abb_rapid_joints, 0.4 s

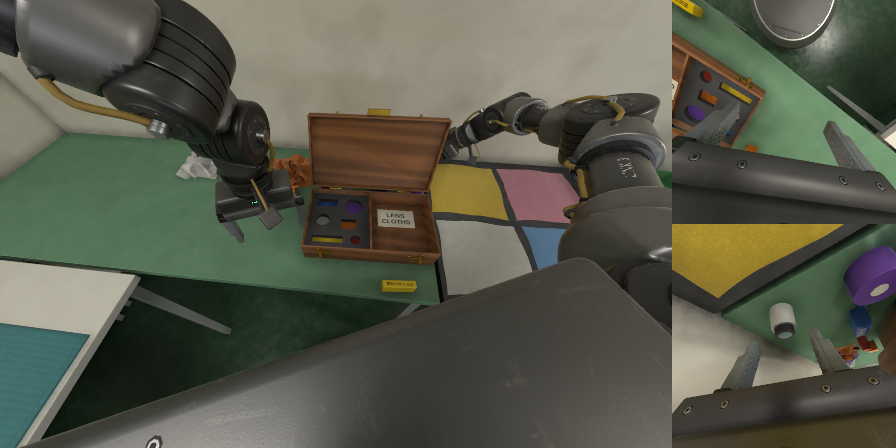R joints 87 54 -118 52 -28 42 62, 656 -519 78, 42 49 -77, -75 66 1, 64. L joints 138 -3 -125 121 -36 25 -149, 386 29 247, 0 0 -100, 0 100 0, 110. Torso joints 728. Base. Camera 119 -21 612, 54 -17 -83, -29 -96 0
T_ROB_R: MoveAbsJ [86.8,54.3,-117.7,51.8,-28.3,42.4,61.6], vmax, fine, tool0;
T_ROB_R: g_MoveTo 64.0;
T_ROB_L: MoveAbsJ [138.2,-2.6,-124.7,121.3,-35.8,25.1,-149.1], vmax, fine, tool0;
T_ROB_L: g_MoveTo 110.0;
Set_torso [728.2];
Set_base [0.0,0.0,0.0];

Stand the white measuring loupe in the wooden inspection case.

T_ROB_R: MoveAbsJ [86.4,53.7,-117.3,51.5,-28.2,41.9,62.0], vmax, fine, tool0;
T_ROB_L: MoveAbsJ [138.1,-2.6,-124.8,121.2,-35.8,25.2,-149.1], vmax, fine, tool0;
